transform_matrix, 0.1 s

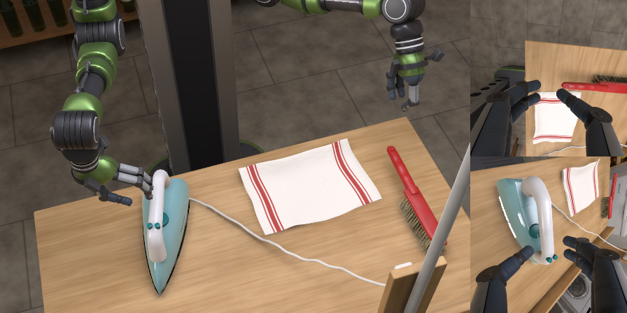R 466 -239 183, 16 57 -81, 23 77 59, 46, tips 0 -32 146, 12 30 147, -12 31 147. L 387 412 182, 0 0 -100, 100 0 0, 24, tips 0 21 146, 12 -20 147, -12 -20 147. Camera 1277 -198 1299, -60 13 -79, 28 96 -5
right matrix: -0.961 0.226 0.162 0.466 0.278 0.774 0.569 -0.239 0.003 0.592 -0.806 0.183; gripper: 0.046; thumb: 0.000 -0.032 0.146; index: 0.012 0.030 0.147; middle: -0.012 0.031 0.147
left matrix: 0.000 1.000 0.001 0.387 1.000 0.000 0.005 0.412 0.005 0.001 -1.000 0.182; gripper: 0.024; thumb: 0.000 0.021 0.146; index: 0.012 -0.020 0.147; middle: -0.012 -0.020 0.147

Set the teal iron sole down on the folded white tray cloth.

right matrix: -0.960 0.226 0.162 0.465 0.278 0.773 0.570 -0.236 0.004 0.592 -0.806 0.178
